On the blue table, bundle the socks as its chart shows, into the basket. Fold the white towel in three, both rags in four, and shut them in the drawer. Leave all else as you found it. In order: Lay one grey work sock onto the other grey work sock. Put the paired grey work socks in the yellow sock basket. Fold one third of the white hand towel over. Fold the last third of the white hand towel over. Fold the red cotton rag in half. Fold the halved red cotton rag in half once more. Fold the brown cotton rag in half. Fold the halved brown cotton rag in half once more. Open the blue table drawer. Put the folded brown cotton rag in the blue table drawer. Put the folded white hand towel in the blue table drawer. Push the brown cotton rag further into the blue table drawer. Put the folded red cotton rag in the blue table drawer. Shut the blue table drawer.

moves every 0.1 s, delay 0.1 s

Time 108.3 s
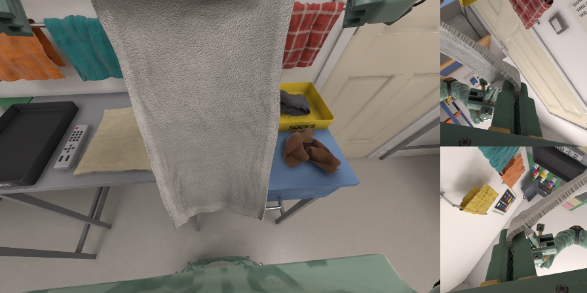C555 R513510319409526533497574433003e621536285 L470511315584526548485426566003e370536261 E495555

hold
R500500499499500500500
hold
hold
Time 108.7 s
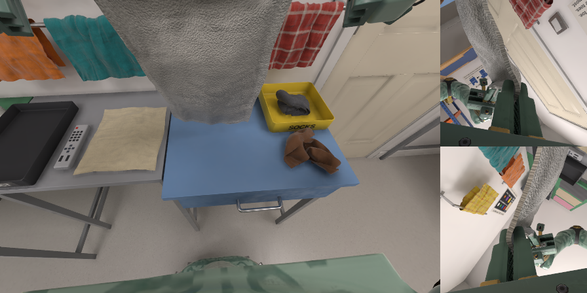C555 R513510319409526533497574433003e621536285 L470511315584526548485426566003e370536261 E495555

hold
hold
hold
hold
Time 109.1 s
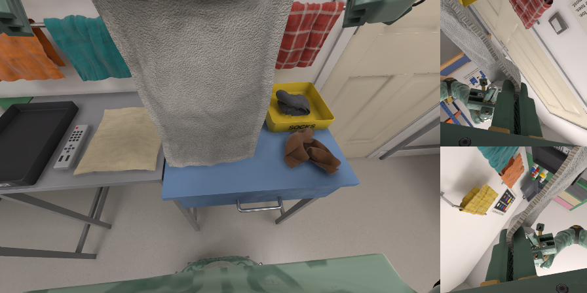C555 R513511319409526533497574433003e621536285 L470511315584526548485426566003e370536261 E495555

hold
hold
hold
hold
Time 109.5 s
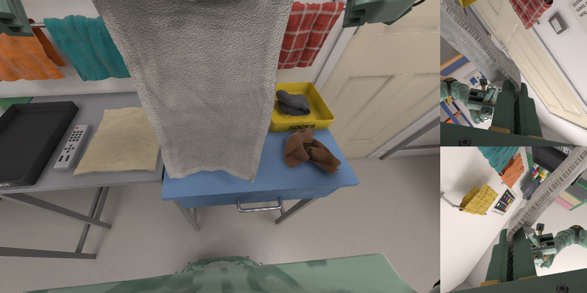C555 R513511319409526533497574433003e621536285 L470511315584526548485426566003e370536261 E495555

hold
hold
hold
hold
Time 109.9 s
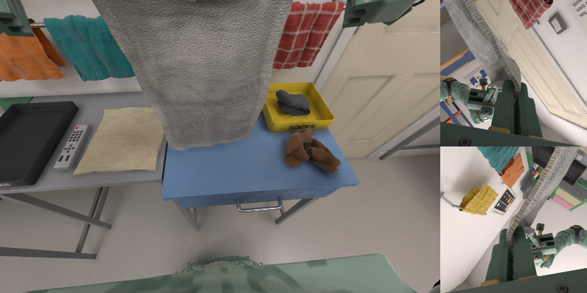C555 R513511319409526533497574433003e621536285 L470511315584526548485426566003e370536261 E495555

hold
hold
hold
hold
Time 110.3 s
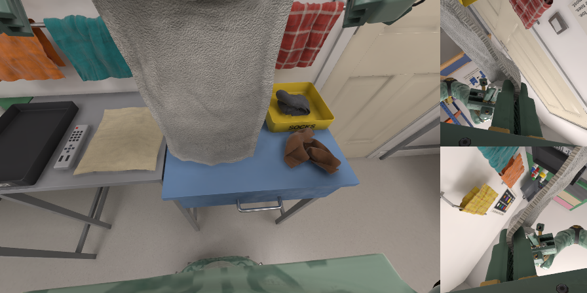C555 R513511319409526533497574433003e621536285 L470511315584526548485426566003e370536261 E495555

hold
hold
hold
hold
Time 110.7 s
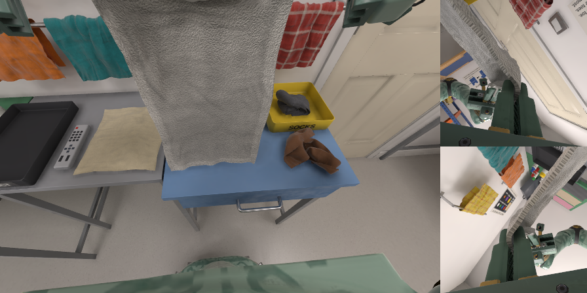C555 R513511319409526533497574433003e621536285 L470511315584526548485426566003e370536261 E495555

hold
hold
hold
hold
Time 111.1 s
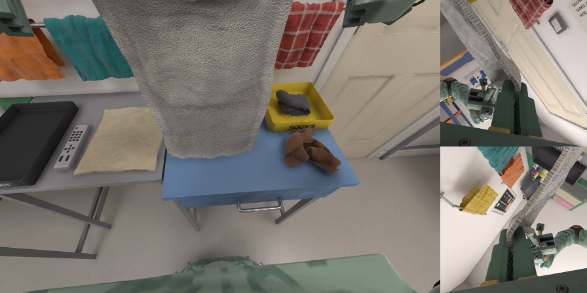C555 R513511319409526533497574433003e621536285 L470511315584526548485426566003e370536261 E495555

hold
hold
hold
hold
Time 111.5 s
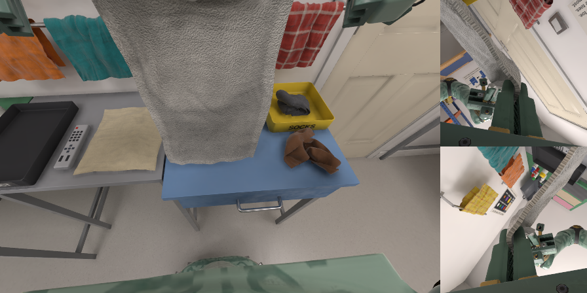C555 R513511319409526533497574433003e621536285 L470511315584526548485426566003e370536261 E495555

hold
hold
hold
hold
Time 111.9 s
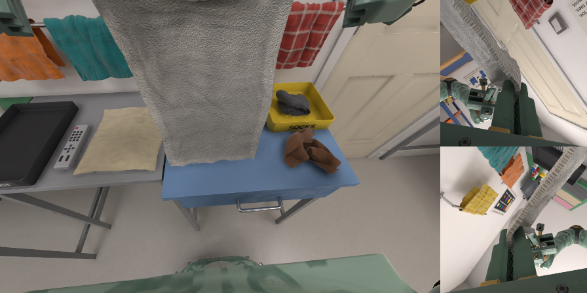C555 R513511319409526533497574433003e621536285 L470511315584526548485426566003e370536261 E495555

hold
hold
hold
hold
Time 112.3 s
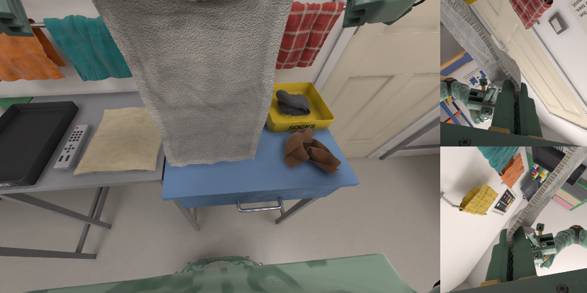C555 R513511319409526533497574433003e621536285 L470511315584526548485426566003e370536261 E495555

hold
hold
hold
hold
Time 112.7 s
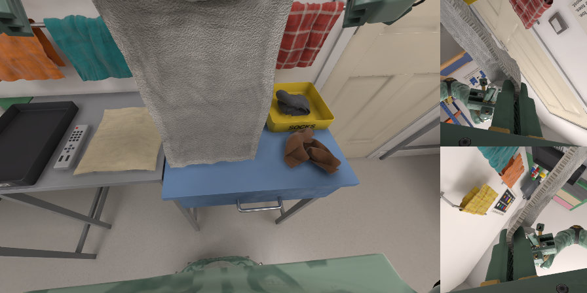C555 R513511319409526533497574433003e621536285 L470511315584526548485426566003e370536261 E495555

hold
hold
hold
hold
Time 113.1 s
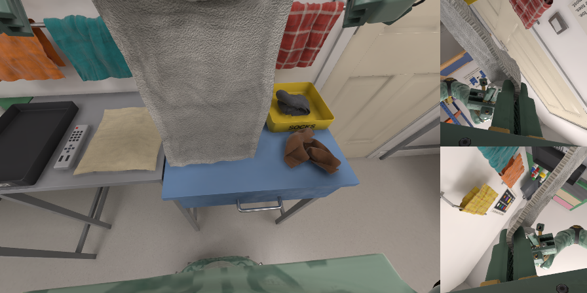C555 R513511319409526533497574433003e621536285 L470511315584526548485426566003e370536261 E495555

hold
hold
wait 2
R501499505 L500499504499500499500
R501498511499501501500 L501498510499499499500
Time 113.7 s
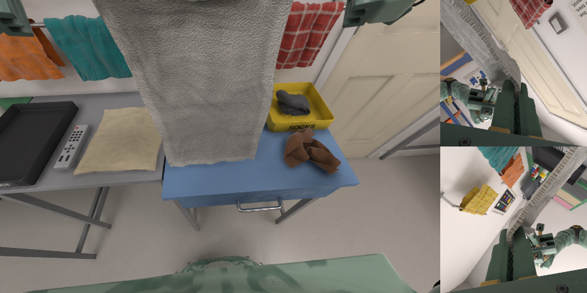C555 R513511319409526533497574433003e621536285 L470511315584526548485426566003e370536261 E495555

R501498518497502502500 L501498517498499498500
R501497521496502502500 L500497522497498498500
R501497525496502502500 L500497525496498497500
R502496526497503502500 L500497527497497497500
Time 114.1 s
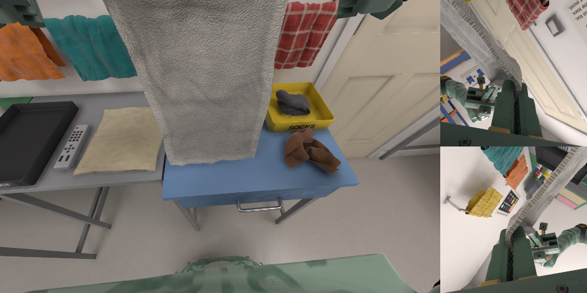C555 R513510325409526534494572430003e619537287 L470510322584525548483428568003e372536265 E495555

R502496527497503503500 L500497527497497497500
R502496527496503503500 L501496527497497497500
R501497528496502503500 L500496527497497497500
R501496528496502502500 L500497527497497497500
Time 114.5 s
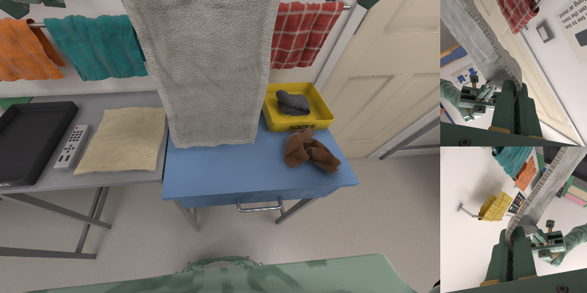C555 R514509337410524535489568427003e615538291 L471509333583524550478432570003e377536271 E495555

R502496527496503502500 L500497527496497497500
R502496527496503503500 L500496527496498497500
R502496527496503503500 L501496527497498496500
R501496527496503502500 L500496527497497496500
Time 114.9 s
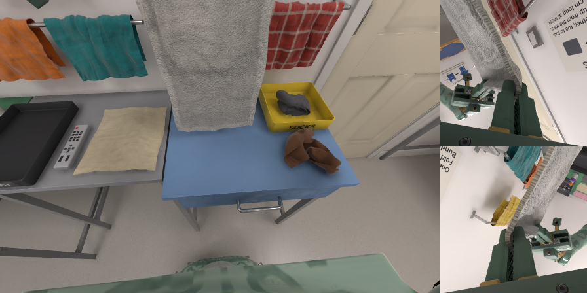C555 R514507349410523537485563424003e611538295 L471507345583524551473437573003e382536277 E495555

R501496527497503502500 L500497527497497497500
R502496527497503503500 L500496527497497497500
R502496527496503503500 L501497527496497497500
R502496527496502502500 L500497527496497497500
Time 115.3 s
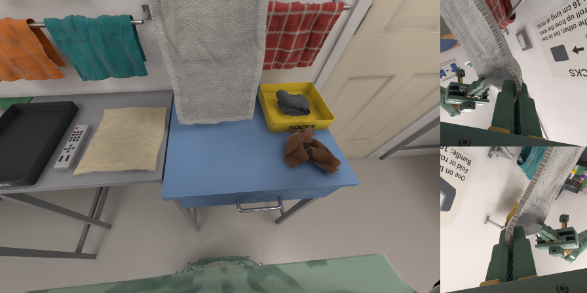C555 R515506360411522539480558421003e606537299 L471506357582522553468442575003e387536283 E495555

R501496527496502502500 L500496527497497497500
R501496527496503503500 L500496526497497497500
R502496526497503503500 L500497525497498497500
R502497523497503502500 L500497523497498497500
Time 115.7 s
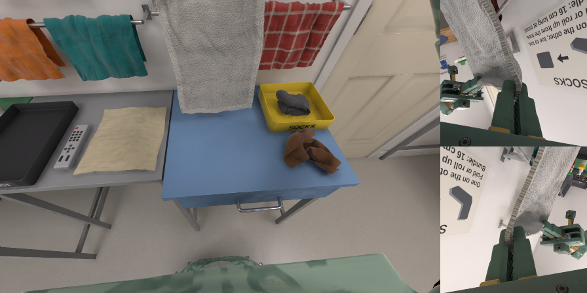C555 R515505372411522540476553418003e599536304 L472505368581521554463447576003e394534289 E495555

R501497518497502501500 L500497519498498498500
R501497513498502501500 L500497513498498498500
R501498507 L500498506
hold
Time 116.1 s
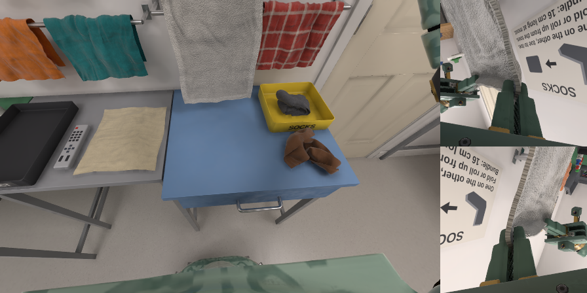C555 R516504381411521541473549417003e593534306 L472504377581521555459452577003e400532293 E495555

R500499499
hold
hold
R500500499 L500500499
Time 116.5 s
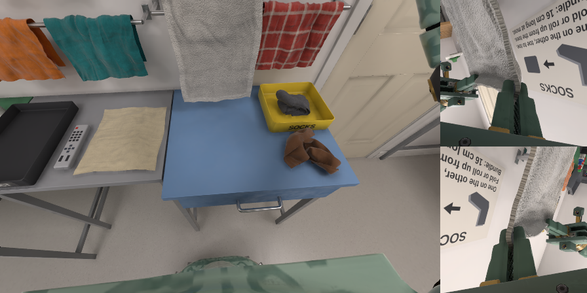C555 R516504381412521542473549417003e593534307 L472504377581521556459452577003e400532293 E495555

R501504497 L500503497
R501508496 L500508496500500501500
R501513494499500499500 L500514494
R501517492 L500518492499500501500
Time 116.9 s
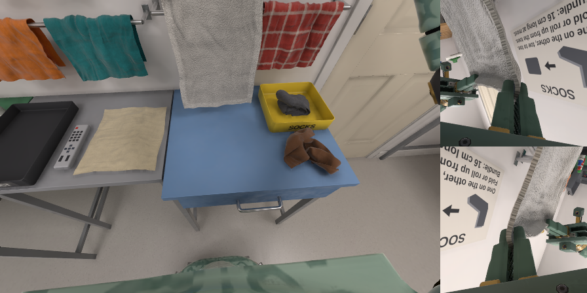C555 R516506380412521542473549417003e594535306 L472506377580521556459451577003e399534292 E495555

R501521490499500499500 L500521490
R501522489499500499500 L501521488499500501500
R502522487 L501521488499500502500
R502521487499499498500 L501521487
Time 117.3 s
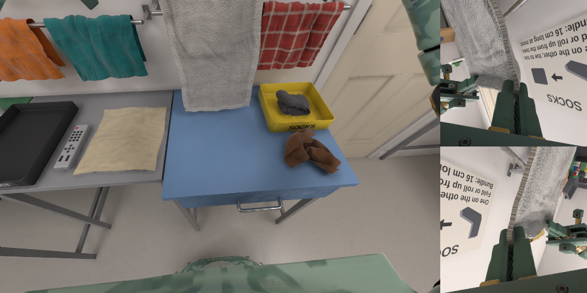C555 R516515376412523542473548417003e600541303 L472516372580523555460451578003e394540288 E495555

R501520486 L501520486499501501500
R501520485499499499500 L500520485499501501500
R501520484499499499500 L501519484499502501500
R502518484500498499500 L502519484499502501500
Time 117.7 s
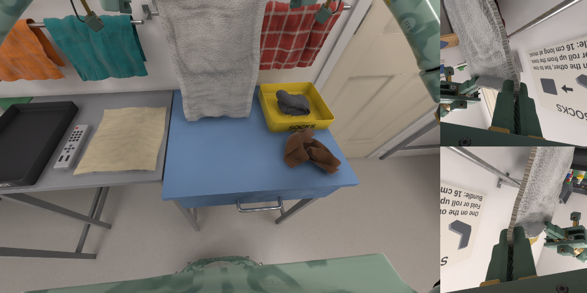C555 R517524370412525540475548416003e605546299 L472524367580525554462451579003e390545285 E495555

R502518483500498499500 L501518483
R501518482499498499500 L501518483499501501500
R502518481 L501518482499501501500
R502518482499499499500 L502518481499502501500
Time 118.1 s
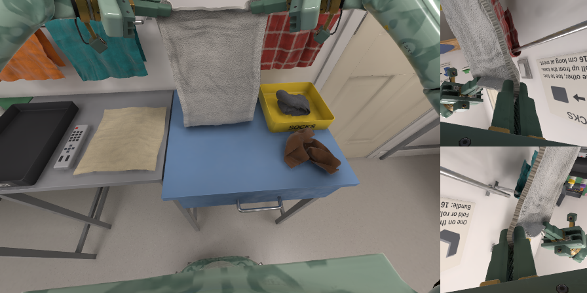C555 R517532363411527538478548415003e610550294 L473532360581526553464452580003e386548280 E495555

R502518482499499499500 L502518481499502501500
R502518481499498499500 L502518481
R501518480500498498500 L501517481499501501500
R502517480 L501517481499502501500
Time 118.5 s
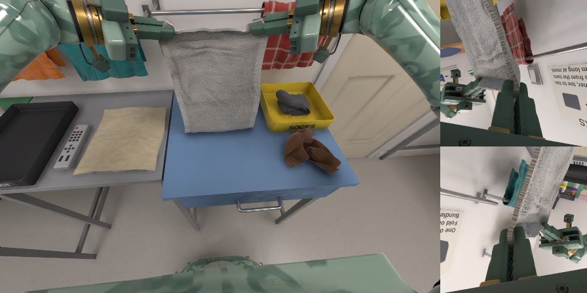C555 R518539357411528537479548415003e614552290 L474539353581528551466452581003e383551276 E495555

R502517481499499499500 L502518481499502501500
R502517481499498499500 L502518481
R501518481499498499500 L502518480499501501500
R501518481499498499500 L501517481500502502500
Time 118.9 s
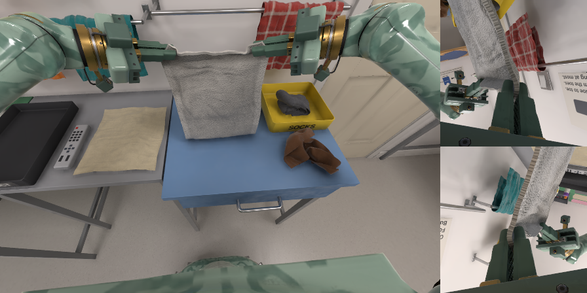C555 R518546349411529535482548414003e618555284 L475547345582529549467453582003e379554271 E495555

R501518481 L501517481
R502518481499499499500 L502518482499501501500
R502518482 L502518482
R502518482 L501518482
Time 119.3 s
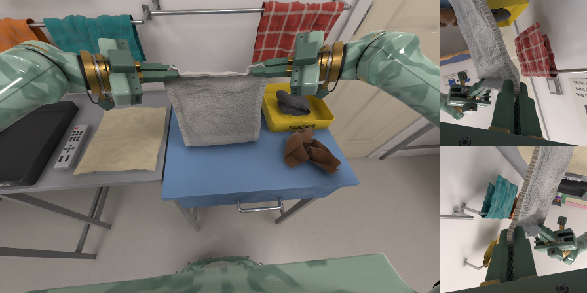C555 R519555340411531533484547413003e623556277 L475555337582531548470452583003e376557265 E495555

R502518482500500499500 L501518482
R501517482 L501518482499501501500
R501517482 L502518482
R502517482499499499500 L502518482
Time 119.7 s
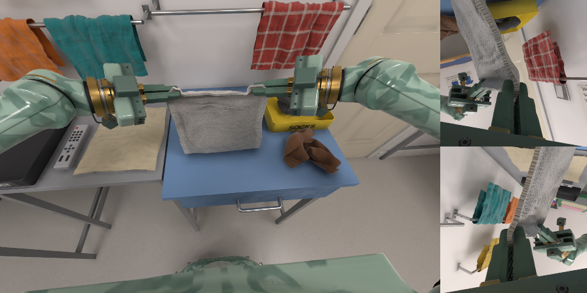C555 R520562334411531534484548414003e625557273 L476562330582531547470453583003e374559261 E495555

R502518482 L502518482500500501500
R501518482 L501517482
R501518482500500499500 L501518482499500501500
R502517482 L501518481
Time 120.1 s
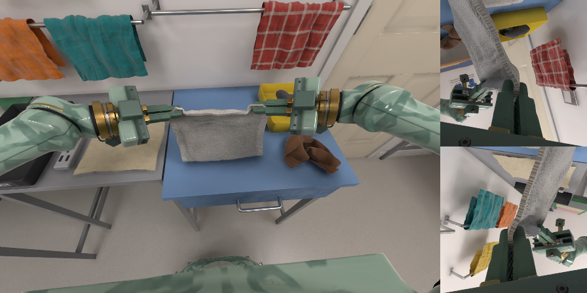C555 R520569327411532533485547413003e628557267 L476569323582532547471452583003e373562255 E495555

R502517482 L502518481
R502517481499500499500 L502517482
R502518481 L501517482499500501500
R501518482 L501518482
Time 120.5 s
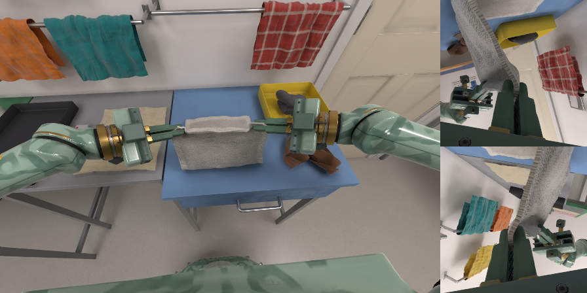C555 R521578318412533533485547413003e631556261 L477578314582532547471453583003e371565248 E495555

R501516483 L501517482
R501514485 L501515484
R501512487 L501512487e501508489
R501509490 L501509490e501508491
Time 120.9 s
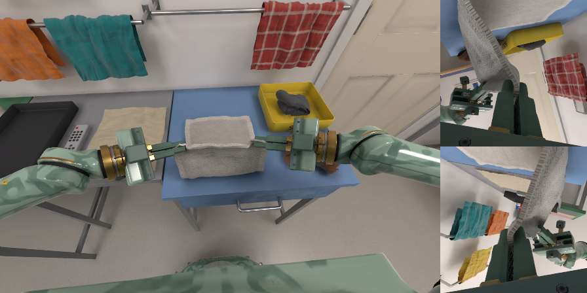C555 R521584312412533533485547413003e632556258 L478584308582533547471453583003e371568244 E495555

L500505495500500501500e501505495
R500501498 Le500501499
hold
hold
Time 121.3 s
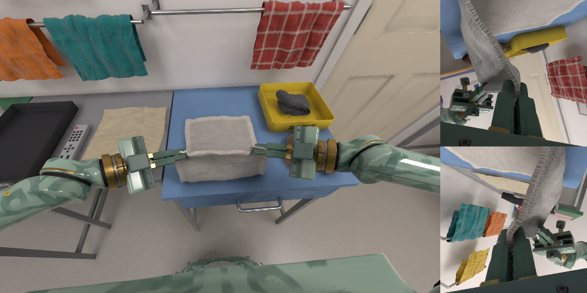C555 R522586309412533533485547413003e633556257 L478586306581534547471453583003e372570241 E495555

hold
hold
R500500500
R501501500500500499500
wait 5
R500503500499500500500 L500503500499501501500
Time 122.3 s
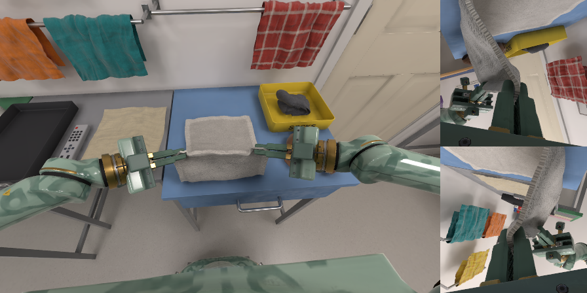C555 R522586309412534533486547413003e633556257 L478586306581534547471453583003e372570241 E495555

R500507502498499499500 L500508501498501501500
R501512503497499499500 L500513503497501501500
R501515504496499499500 L499515504496500501500
R501517506496500498500 L499516505496500501500
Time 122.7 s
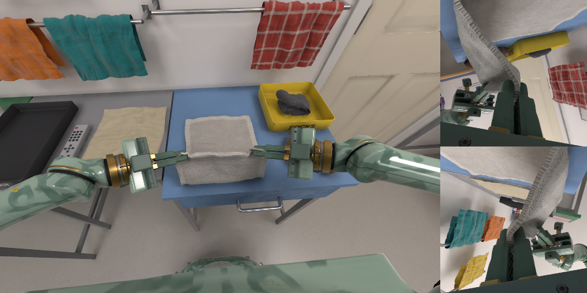C555 R522591311412536531487544411003e632557258 L478591307582536545473456585003e372570243 E495555

R501517507496499498500 L499518506496501501500
R502518507496499498500 L499518507495501501500
R501518508496500498500 L499518508495501501500
R501517509495501497500 L499517508494500502500
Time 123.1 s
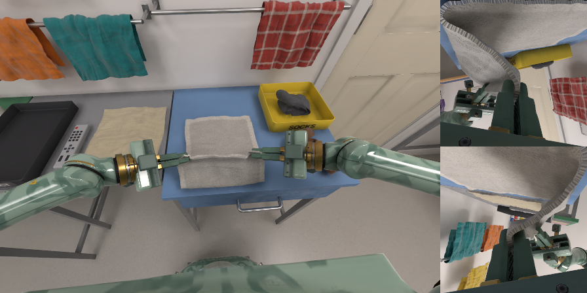C555 R522598314413540528489539409003e629561260 L478598310582540542474461588003e373571246 E495555

R500516510494501497500 L498516509494499502500
R500516510494501497500 L498516510493498502500
R500516511494501497500 L498516511493498502500
R501515512494502497500 L498515512494498502500
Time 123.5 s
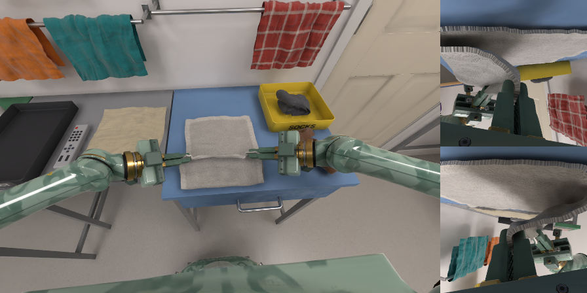C555 R522605318415545525489532406003e626566264 L477605314580546539473469591003e376573250 E495555

R501514513494502497500 L497515513494498502500
R500514513494502496500 L497514513494499502500
R500513512495501497500 L497512512494499502500
R501509510496501498500 L498509510495499502500
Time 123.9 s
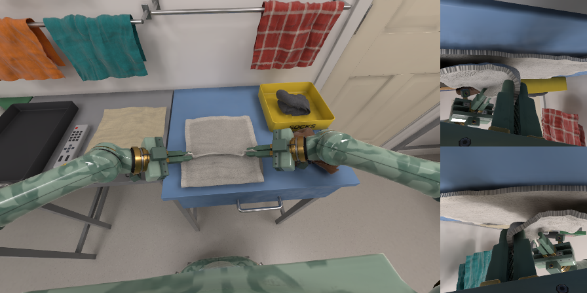C555 R521611323417550524488525404003e624568267 L477611319578550536473475593003e378574253 E495555

R501506508497501498500 L498506507497499502500
L498503503
L498501501
hold
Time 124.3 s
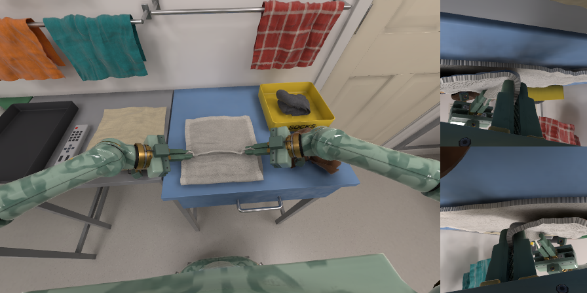C555 R521613326418553522488522403003e622570269 L476613321577553535472478594003e379574255 E495555

hold
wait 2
R505500501500500500510 L501500501500499500510
R507500504500500500527 L502500503500499500527
R506499508 L502499508
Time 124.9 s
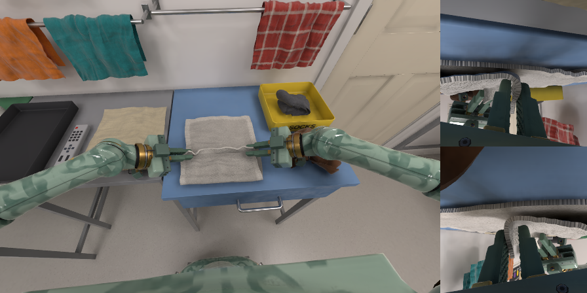C555 R523613326418553522488522403030e622569269 L477613322577553536472478593030e380575256 E495555

R504498512 L499497512
R504498515 L495497514
R506497515500500499505 L491497514500500500505
R508495513 L488496512
